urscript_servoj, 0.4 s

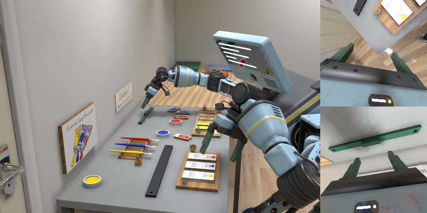R joints 141 75 -96 70 -97 70 15, 599 -661 75, 46 -17 -87, 34 94 -1, 80. L joints 126 54 -49 129 -88 116 -9, 447 258 174, 40 1 -92, -90 -17 -40, 110. Torso joints 244. Base. Camera 762 1204 644, -13 -95 -30, -99 14 -1
servoj([2.4674, 1.3097, -1.6709, 1.2150, -1.6976, 1.2285, 0.2571]) # right
rq_move(69) # right
servoj([2.1961, 0.9402, -0.8499, 2.2573, -1.5417, 2.0188, -0.1643]) # left
rq_move(0) # left
set_torso([0.244])
set_base([0.000, 0.000, 0.0000])

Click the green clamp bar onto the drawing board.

servoj([2.3794, 1.3270, -1.6874, 1.2485, -1.7046, 1.1360, 0.2898]) # right
set_base([0.000, 0.000, 0.0002])
